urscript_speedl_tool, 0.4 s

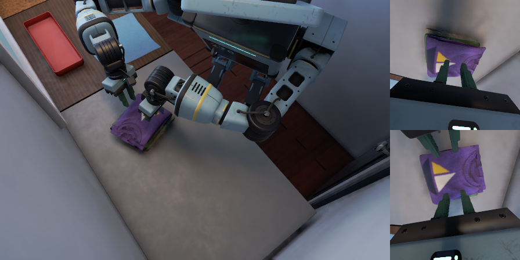R -213 912 545, 16 96 -25, -54 -12 -83, 27. L -130 914 488, -22 98 1, -55 -12 -83, 27. Base. Camera 1827, 2 90 43, 100 -2 0

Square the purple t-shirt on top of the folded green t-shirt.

speedl(in_tool([-0.011, -0.150, 0.043, -0.03, -0.04, -0.01]), a=5) # right
rq_move(192) # right
speedl(in_tool([0.005, -0.150, 0.043, -0.03, 0.09, 0.01]), a=5) # left
rq_move(191) # left
set_base([0.000, 0.000, 0.000])
